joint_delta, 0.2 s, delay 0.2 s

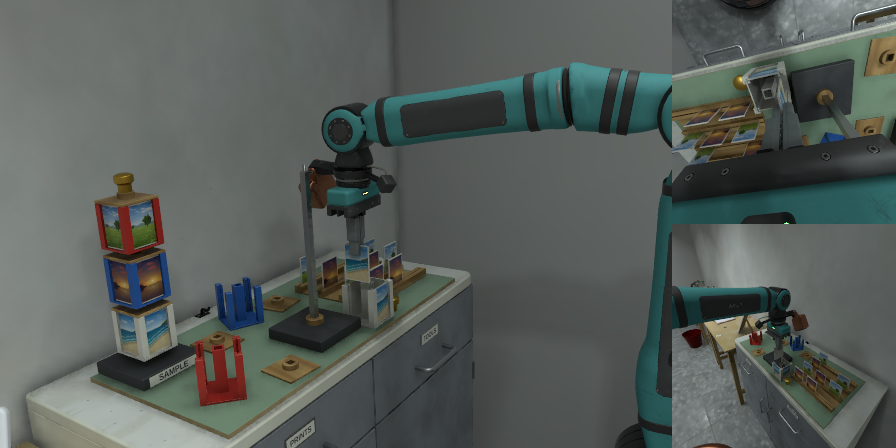R joints 13 -7 104 0 82 8, 576 -115 163, 0 0 -100, 35 94 0, 1. Camera 311 1012 520, 25 -93 -26, -97 -24 -6

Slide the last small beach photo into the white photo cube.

R499499506503497508499
